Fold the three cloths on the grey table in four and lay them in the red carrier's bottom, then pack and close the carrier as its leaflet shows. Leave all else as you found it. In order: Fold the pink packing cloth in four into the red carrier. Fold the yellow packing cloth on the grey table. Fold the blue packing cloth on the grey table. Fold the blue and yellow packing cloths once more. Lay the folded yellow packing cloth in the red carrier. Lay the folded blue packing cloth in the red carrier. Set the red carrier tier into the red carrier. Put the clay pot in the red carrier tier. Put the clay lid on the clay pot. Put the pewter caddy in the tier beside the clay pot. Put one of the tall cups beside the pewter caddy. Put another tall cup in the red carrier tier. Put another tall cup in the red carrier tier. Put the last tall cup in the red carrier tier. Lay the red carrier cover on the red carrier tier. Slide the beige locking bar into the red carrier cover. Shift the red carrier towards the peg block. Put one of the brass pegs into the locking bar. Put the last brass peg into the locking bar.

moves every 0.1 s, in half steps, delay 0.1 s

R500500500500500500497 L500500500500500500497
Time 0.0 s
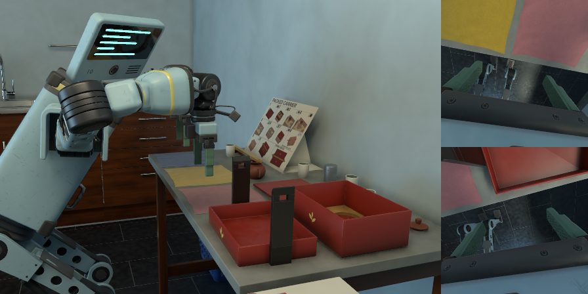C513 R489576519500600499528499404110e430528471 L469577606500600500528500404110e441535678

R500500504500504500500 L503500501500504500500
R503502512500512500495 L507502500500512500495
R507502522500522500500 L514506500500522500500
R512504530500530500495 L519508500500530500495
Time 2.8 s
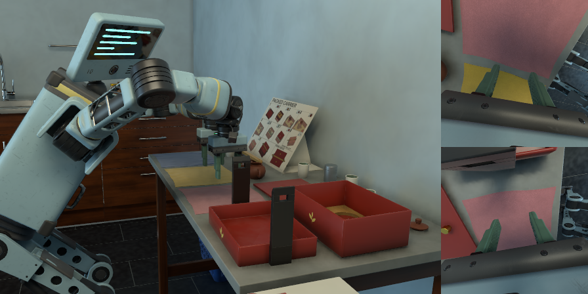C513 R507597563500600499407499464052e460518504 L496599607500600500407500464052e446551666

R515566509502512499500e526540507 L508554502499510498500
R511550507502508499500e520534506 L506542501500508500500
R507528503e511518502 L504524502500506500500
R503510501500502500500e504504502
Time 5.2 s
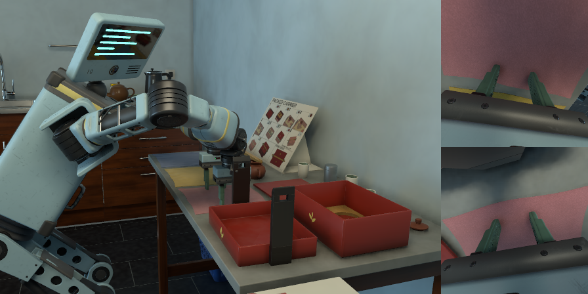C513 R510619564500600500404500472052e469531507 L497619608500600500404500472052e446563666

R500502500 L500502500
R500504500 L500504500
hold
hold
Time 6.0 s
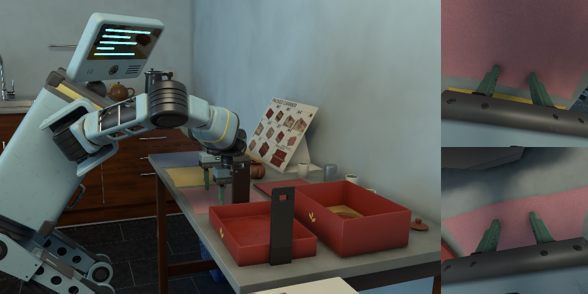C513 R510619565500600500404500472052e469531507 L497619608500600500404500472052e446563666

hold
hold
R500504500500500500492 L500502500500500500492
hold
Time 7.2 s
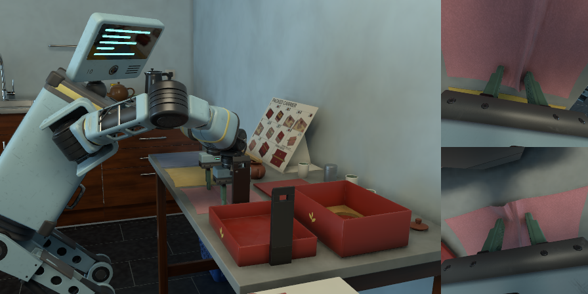C513 R510619565499600500404499472032e469531507 L497619608500600500404500472032e446563666

hold
hold
R500504500500500500494 L501504502500500500494
hold
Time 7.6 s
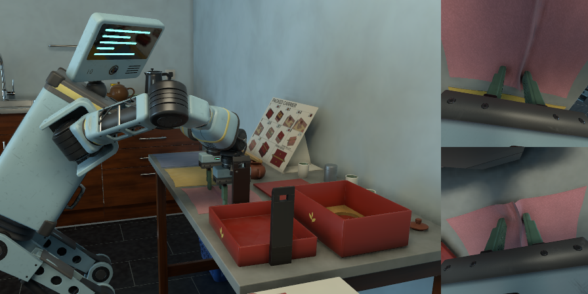C513 R510619565499600500404499472026e469531507 L497619608500600500404500472025e446563666

hold
hold
R502504499500500500493 L501502502501500502493
hold
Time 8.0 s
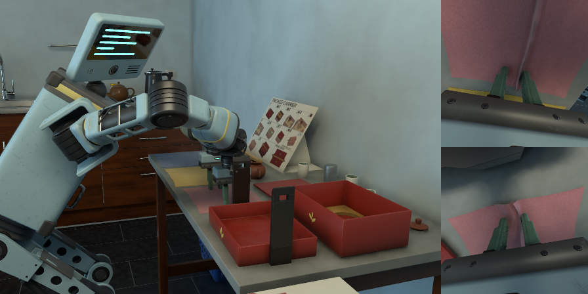C513 R510619565499600500404499472019e469531507 L497619608500600500404500472019e446563666

hold
hold
R500504500500500500493 L500504500500500500493
hold
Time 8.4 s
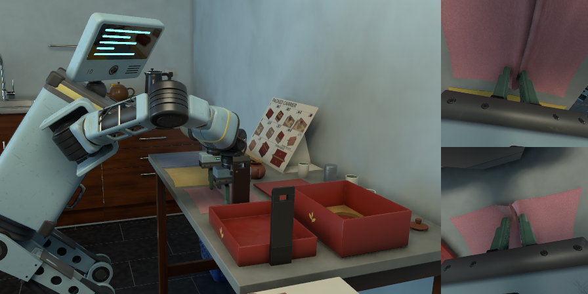C513 R510619565499600500404499472013e469531507 L497619608500600500404500472012e446563666

hold
hold
R502504499500500500496 L500504500500500500496
hold
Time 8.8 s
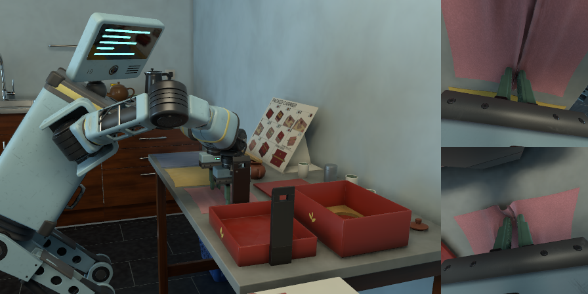C513 R510619565499600500404499472007e469531507 L497619608500600500404500472005e446563666

L500504500500500500503
hold
R502504499500500500495 L501504502500500500495
hold
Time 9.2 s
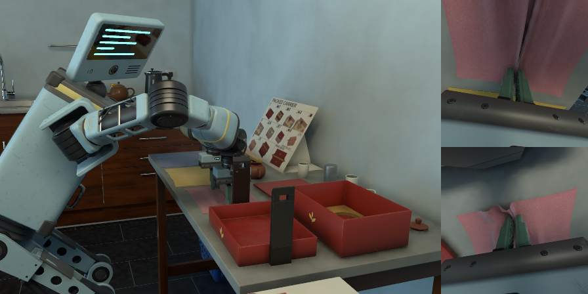C513 R510619565499600500404499472003e469531507 L497619608500600500404500472006e446563666

hold
hold
hold
hold
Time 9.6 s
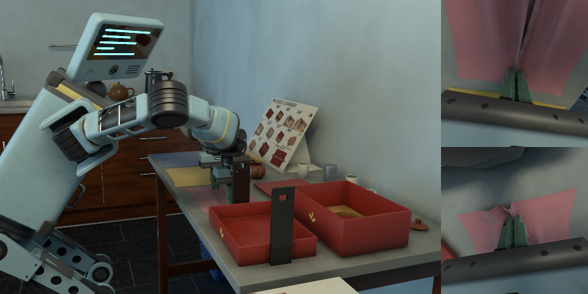C513 R510619565499600500404499471003e469531507 L497619608501600500404501472003e446563666

R502496499 L503496501
R502486499 L503486501
R504474500 L504474502
R506466501501500497500 L504466502
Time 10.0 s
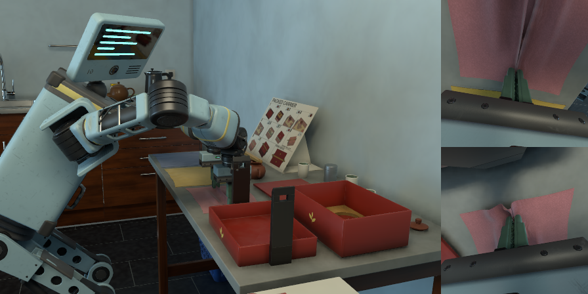C513 R510617565499600500404499471003e469531507 L497617608500600500404500472003e446563666

R508462502 L507462503501498497500
R511464502500500496500 L511464502502498496500
R514466503501500494500 L515466505501500494500e501472494
R514470503502500492500 L515468505503500493500
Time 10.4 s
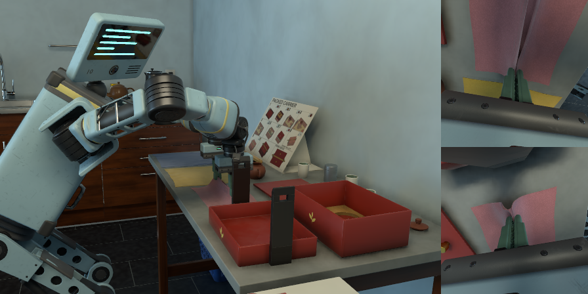C513 R512609565503600501404503472003e467527507 L500609608503600501404503472003e446557665

R515468505502500492500 L516468506502500492500
R515468505502500492500 L515468505502500492500
R518466505502500492500 L518468505502500492500
R518466503502500492500 L518468505503500493500
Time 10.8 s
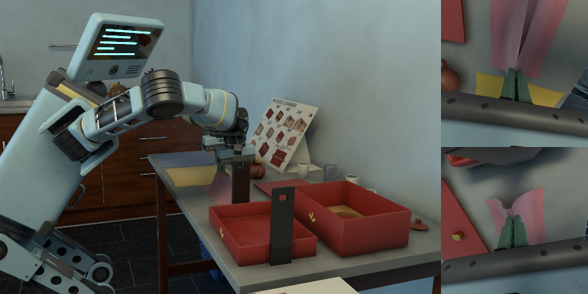C513 R515602566508600502404508472003e465525506 L503602609508600502404508472003e446554665

R517466504502500492500 L518466505505500492500
R518466505502500492500 L516466506504500491500
R518468505502500492500 L516466506502500492500
R517470504502500492500e496496498 L518468505502500492500
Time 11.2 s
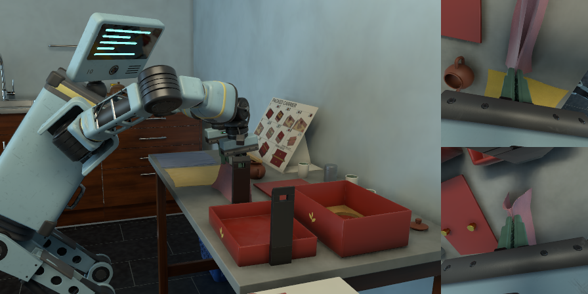C513 R519595567514599504405514472003e464522506 L506595610514599504405515472003e446550664

R514474503503500493500 L514474503503500493500
R511480502501500494500 L509480504
R506490501 L504490502501500497500
hold
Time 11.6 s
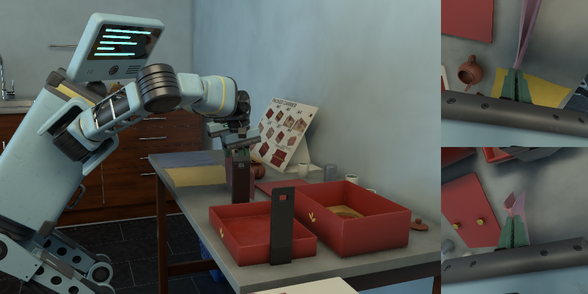C513 R522590568518598505406519472003e463521506 L509590611518598505406519472003e445546663

hold
hold
hold
hold
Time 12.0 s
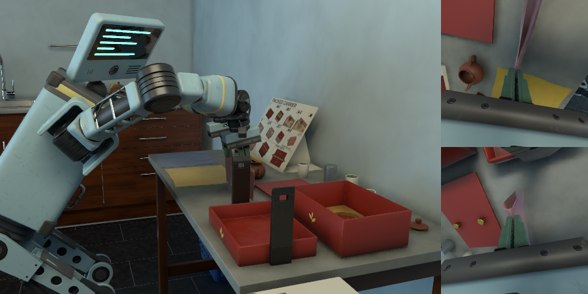C513 R522590568518598505406519472003e463521506 L509590611518598505406519472003e445546663

hold
hold
hold
hold
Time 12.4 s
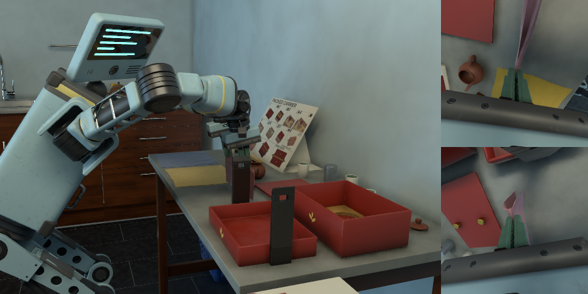C513 R522590568518598505406519472003e463521506 L509590611518598505406519472003e445546663

hold
hold
R496504498502500499500 L497504499502500499500
R491508496501500497500 L492508498501500497500
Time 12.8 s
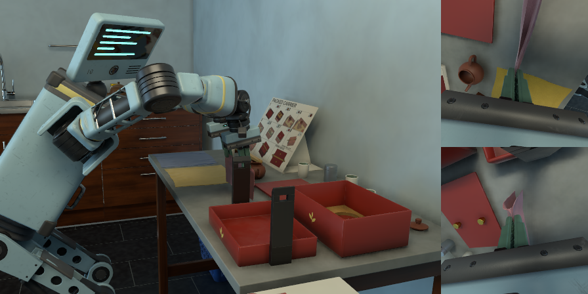C513 R522590568518598505406519472003e463521506 L509590611518598505406519472003e445546663

R485514495501500494500 L485514495502500496500
R482518495501500494500 L481518496501500494500
R480520494501500494500 L478522495503500493500e499500522
R478520495503500493500 L478522495503500493500
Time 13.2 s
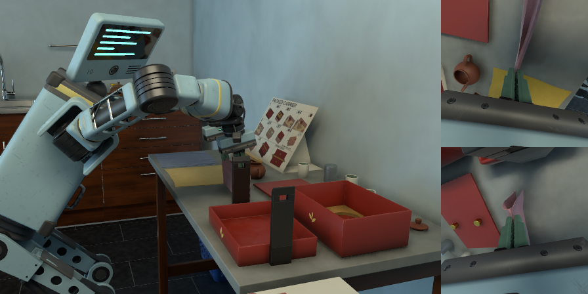C513 R518593567521597506407522472003e462521503 L505594610522597506406522473003e445548666

R480520494503500493500 L480518494503500493500
R481520493501500494500 L481520493501500494500
R482520495501500494500 L482518495501500494500
R481520496502500492500 L481520496503500493500
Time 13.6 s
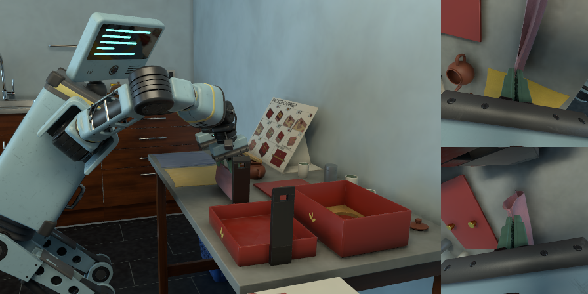C513 R514598566526596508408527473003e459522499 L501598609526596508408527473003e445548669

R478518495502500492500 L481520496502500492500
R478518495503500493500 L480520494502500492500
R480518494503500493500 L480518494503500493500
R480520494502500492500 L480518494503500493500
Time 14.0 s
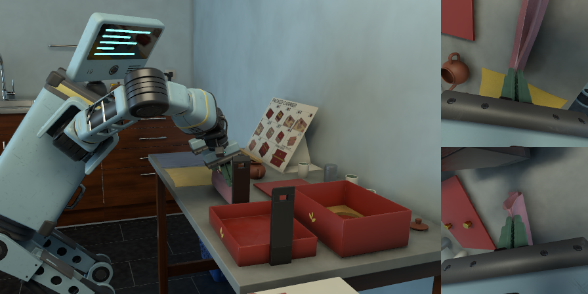C513 R510602565531595509409533473003e457523496 L497602608532594509409533473003e445550672

R480518494502500492500 L480518494502500492500
R480518494502500492500 L480518494502500492500
R480518494502500492500 L480518494504500491500
R478518495504500491500 L480518494504500491500
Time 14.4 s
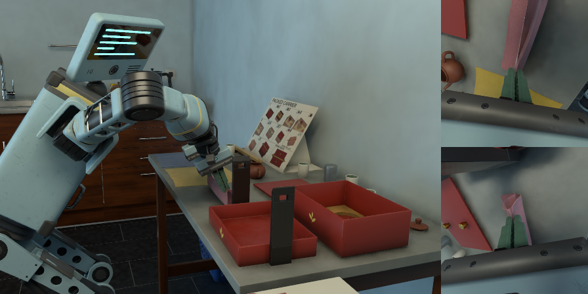C513 R505606563538592511412539474003e455525491 L492606606538592511412540474003e445551673

R478518495502500492500 L477518493503500493500e499494498
R477518493503500493500e494522480 L477516493503500493500e503496498
R478516495503500493500 L479516492502500492500
R479518492503500493500 L479518492502500492500
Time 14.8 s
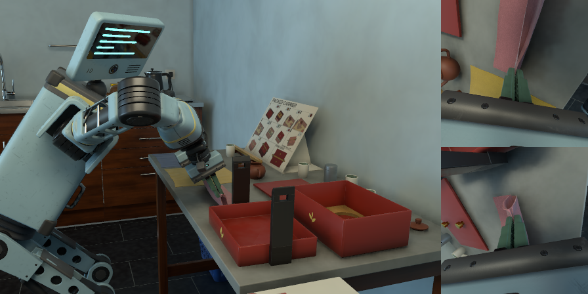C513 R500610562542590513414544475003e454528488 L488610605543590513414544475003e445550673

R480514494502500492500 L480514494503500493500
R477518493501500494500 L478518495501500494500
R475518494501500494500e496538479 L477518493501500494500
R477516493501500494500e493562467 L477516493501500494500
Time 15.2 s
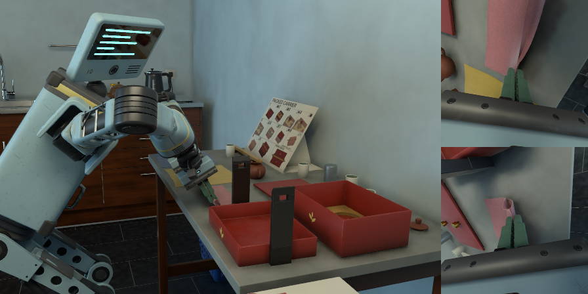C513 R495614560547587514417549475003e453535483 L482614603548587514417549475003e445553671

R481514493e492560469 L481512493502500496500
R490510495501500497500e495536484 L488508496
R494504499e496514490 L494506499502500499500
Re499504498
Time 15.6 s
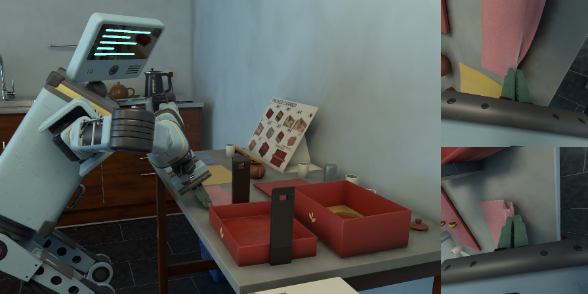C513 R492616559549586515418551476003e452543479 L479616602549586515418551476003e446553670

L500500500
hold
R502500499500500500510 L500500500499500498510
R500500500500500500504 L500500500499500498504
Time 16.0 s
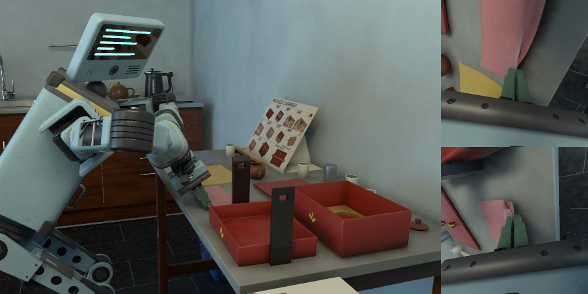C513 R492616559549586515418551475007e452543479 L479616602550586515418552476005e446553670

R500500500500500500503 L500500500500500500505
hold
hold
hold
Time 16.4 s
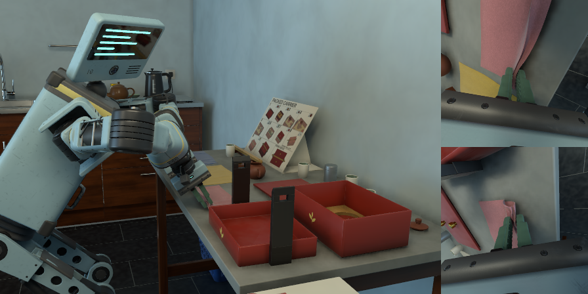C513 R492616559549586515418551475010e452543479 L479616602550586515418552476009e446553670

R500500500500500500507 L500500500500500500507
hold
R500500500500500500503 L500500500500500500504
hold
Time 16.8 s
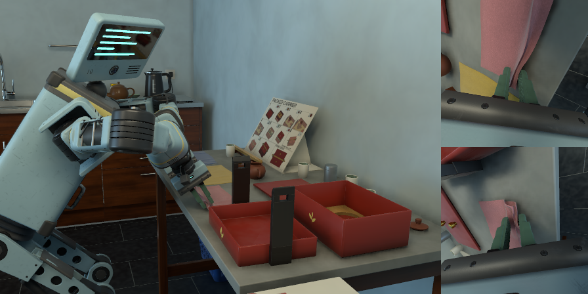C513 R492616559549586515418551475020e452543479 L479616602550586515418552476020e446553670

hold
hold
R497494499 L497494499499500503500
R492488498499500503500 L492488498
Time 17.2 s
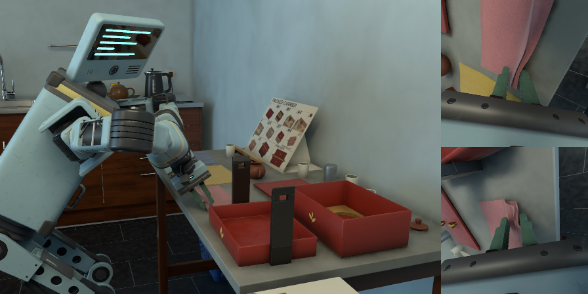C513 R492616559549586514418551475020e452543479 L479616602549586515418551476020e446553670

R486482497499500506500 L488480496499500506500
R486476497496500509500 L485476495496500509500
R491468496495500515500 L489468498494500516500
R496464498492500521500 L493462500493500523500
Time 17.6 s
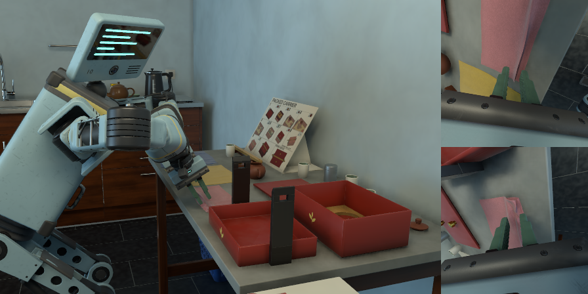C513 R489611559544589513415546475020e450542478 L476611602544589513415546475020e445552671

R500464504490492525500 L498460508493500526500
R505468508489482524504 L500464514493500526503e495484522
R506478513492478517500 L498472520496500519500e495488522
R506488513493476511504 L498480520498500511506
